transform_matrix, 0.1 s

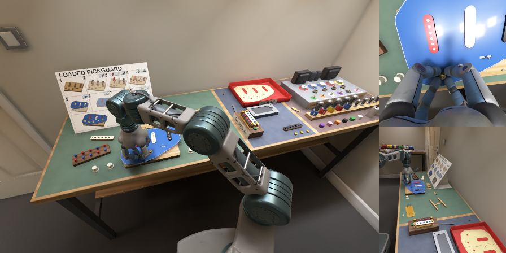R 454 353 44, 0 0 -100, -66 -75 0, 19, tips 0 -18 157, 19 0 157, 0 19 157, -19 0 157. Base. Head -3 44. Camera 22 159 613, 72 -3 -69, -5 -100 0
matrix: 0.749 -0.662 0.001 0.454 -0.662 -0.749 0.003 0.353 -0.001 -0.003 -1.000 0.044; gripper: 0.019; thumb: 0.000 -0.018 0.157; index: 0.019 0.000 0.157; middle: 0.000 0.019 0.157; ring: -0.019 0.000 0.157
base: 0.000 0.000 0.000
head: -0.046 0.767

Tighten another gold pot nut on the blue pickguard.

matrix: 0.749 -0.663 0.001 0.454 -0.663 -0.749 -0.004 0.353 0.003 0.002 -1.000 0.041; gripper: 0.010; thumb: 0.000 -0.013 0.158; index: 0.014 0.000 0.157; middle: 0.000 0.014 0.157; ring: -0.016 0.000 0.158
head: -0.045 0.768
